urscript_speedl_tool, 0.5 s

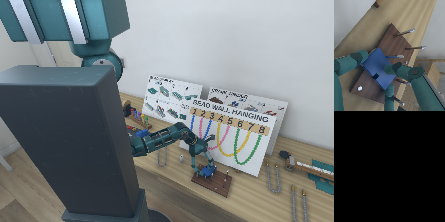R 188 691 526, 48 71 -52, -40 -35 -85, 49, tips 0 -51 152, -1 -1 147, -40 23 152. Base. Camera 738, -2 56 83, 100 3 0

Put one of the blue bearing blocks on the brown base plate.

speedl(in_tool([0.047, 0.027, -0.070, -0.10, 0.19, -0.25]), a=5)
rq_move(196)
set_thumb([0.000, 0.000, 0.000])
set_index([0.000, 0.000, 0.000])
set_middle([0.000, 0.000, 0.000])
set_base([0.000, 0.000, 0.000])
